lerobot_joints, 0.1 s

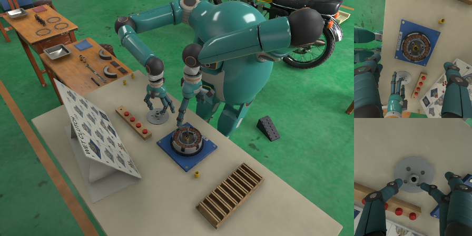R joints 91 42 -78 108 83 -84 -35, 406 -46 49, 0 -1 -100, -52 86 -1, 62, tips 0 -31 148, 12 74 147, -12 23 147. L joints 144 65 -124 116 -59 64 73, 410 174 204, -1 1 -100, 97 25 0, 126, tips 0 76 145, 12 -74 146, -12 -74 147. Torso joints 460. Base. Camera 882 630 848, -46 -52 -72, -76 65 1
{"right_j1.pos": 91.3, "right_j2.pos": 41.9, "right_j3.pos": -77.7, "right_j4.pos": 108.3, "right_j5.pos": 83.1, "right_j6.pos": -84.0, "right_j7.pos": -35.3, "right_grip.pos": 49, "right_thumb_x.pos": 0.0, "right_thumb_y.pos": -31.0, "right_thumb_z.pos": 147.9, "right_index_x.pos": 11.5, "right_index_y.pos": 73.9, "right_index_z.pos": 146.6, "right_middle_x.pos": -11.5, "right_middle_y.pos": 22.8, "right_middle_z.pos": 147.1, "left_j1.pos": 143.6, "left_j2.pos": 65.0, "left_j3.pos": -123.8, "left_j4.pos": 116.2, "left_j5.pos": -58.7, "left_j6.pos": 63.8, "left_j7.pos": 73.4, "left_grip.pos": 100, "left_thumb_x.pos": 0.0, "left_thumb_y.pos": 75.6, "left_thumb_z.pos": 145.3, "left_index_x.pos": 11.5, "left_index_y.pos": -74.2, "left_index_z.pos": 146.3, "left_middle_x.pos": -11.5, "left_middle_y.pos": -74.1, "left_middle_z.pos": 146.5, "t1.pos": 460.3, "forward.pos": 0.0, "left.pos": 0.0, "turn_left.pos": 0.0}

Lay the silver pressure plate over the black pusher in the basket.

{"right_j1.pos": 90.3, "right_j2.pos": 41.2, "right_j3.pos": -78.3, "right_j4.pos": 107.9, "right_j5.pos": 81.8, "right_j6.pos": -83.3, "right_j7.pos": -34.6, "right_grip.pos": 46, "right_thumb_x.pos": 0.0, "right_thumb_y.pos": -26.9, "right_thumb_z.pos": 146.3, "right_index_x.pos": 11.5, "right_index_y.pos": 74.5, "right_index_z.pos": 146.9, "right_middle_x.pos": -11.5, "right_middle_y.pos": 22.4, "right_middle_z.pos": 147.0, "left_j1.pos": 143.6, "left_j2.pos": 65.0, "left_j3.pos": -123.8, "left_j4.pos": 116.2, "left_j5.pos": -58.7, "left_j6.pos": 63.8, "left_j7.pos": 73.4, "left_grip.pos": 100, "left_thumb_x.pos": 0.0, "left_thumb_y.pos": 75.9, "left_thumb_z.pos": 144.6, "left_index_x.pos": 11.5, "left_index_y.pos": -73.5, "left_index_z.pos": 146.4, "left_middle_x.pos": -11.5, "left_middle_y.pos": -73.2, "left_middle_z.pos": 146.3, "t1.pos": 460.3, "forward.pos": 0.1, "left.pos": 0.0, "turn_left.pos": 0.0}
